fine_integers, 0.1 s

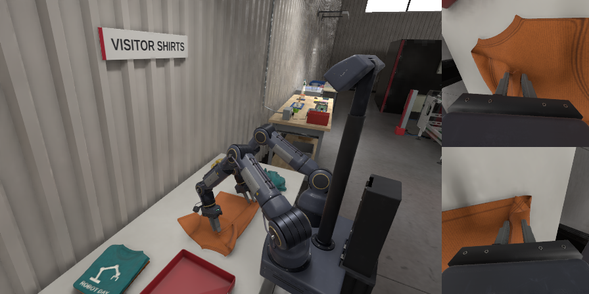R 425 -253 34, -49 -9 -87, -85 -17 50, 26. L 445 75 36, -44 8 -90, 88 -16 -44, 26. Base. Camera -94 853 889, 52 -76 -39, -81 -58 4
42537,-25304,3427,20862,-17227,-4646,2556,44549,7463,3640,-21207,-17641,4151,2630,0,0,0

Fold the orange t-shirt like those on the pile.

42947,-25307,3511,21536,-17779,-3877,2556,44868,7521,3716,-21687,-18207,3481,2630,5,0,0
